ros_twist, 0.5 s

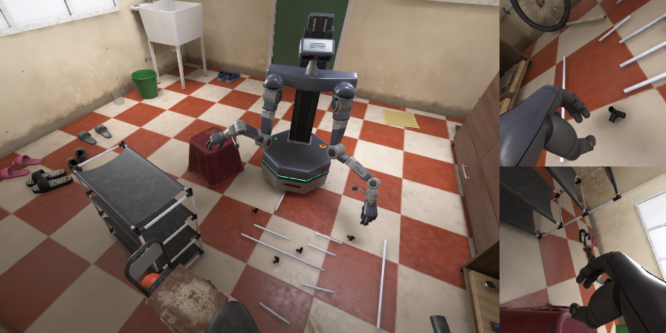R 385 -505 441, -27 -37 -89, 51 -84 19, 32, tips 15 23 124, 24 70 125, 6 70 125, -10 40 66, -21 39 60. L 475 459 148, 3 0 -100, -100 -3 -3, 28, tips 15 -25 125, 24 -68 126, 6 -68 125, -10 -40 67, -22 -39 60. Base. Camera 1523 3 1392, -72 -18 -67, -25 97 1

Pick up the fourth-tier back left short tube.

right_twist: {linear: {x: 0.000, y: 0.000, z: 0.000}, angular: {x: 0.00, y: 0.00, z: 0.00}}
right_gripper: {position: 0.032}
right_thumb: {thumb_x: 0.000, thumb_y: 0.000, thumb_z: 0.000}
right_index: {index_x: 0.000, index_y: 0.000, index_z: 0.000}
right_middle: {middle_x: 0.000, middle_y: 0.000, middle_z: 0.000}
right_ring: {ring_x: 0.000, ring_y: 0.000, ring_z: 0.000}
right_little: {little_x: 0.000, little_y: 0.000, little_z: 0.000}
left_twist: {linear: {x: 0.000, y: 0.000, z: 0.000}, angular: {x: 0.00, y: 0.00, z: 0.00}}
left_gripper: {position: 0.028}
left_thumb: {thumb_x: 0.000, thumb_y: 0.000, thumb_z: 0.000}
left_index: {index_x: 0.000, index_y: 0.000, index_z: 0.000}
left_middle: {middle_x: 0.000, middle_y: 0.000, middle_z: 0.000}
left_ring: {ring_x: 0.000, ring_y: 0.000, ring_z: 0.000}
left_little: {little_x: 0.000, little_y: 0.000, little_z: 0.000}
cmd_vel: {linear: {x: 0.000, y: 0.000}, angular: {z: -0.424}}
